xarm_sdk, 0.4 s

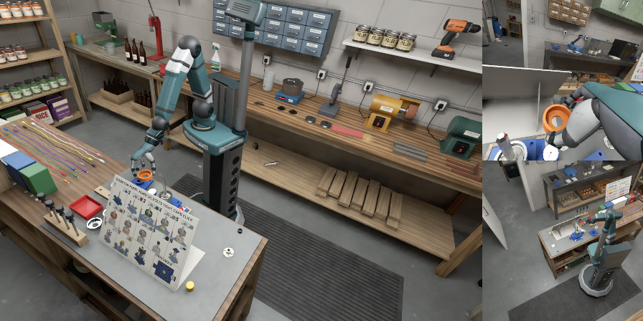R 500 146 227, 14 44 -88, 95 -30 0, 34, tips 15 13 124, 16 80 126, 6 45 63. Base. Camera 857 1003 1008, -60 -52 -61, -70 70 9
arm.set_servo_cartesian([499.8, 145.9, 227.0, 179.8, -27.8, 72.6])
arm.set_gripper_position(305)
arm.move_thumb(15.1, 13.0, 124.3)
arm.move_index(15.7, 80.2, 125.6)
arm.move_middle(6.4, 44.6, 62.9)
base.move(0.0, 0.0, 0.0)

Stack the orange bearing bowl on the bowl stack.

arm.set_servo_cartesian([461.6, 215.6, 276.8, 180.0, -28.0, 81.9])
arm.set_gripper_position(168)
arm.move_thumb(15.2, 24.5, 123.3)
arm.move_index(16.4, 69.4, 124.7)
arm.move_middle(6.5, 44.7, 62.9)
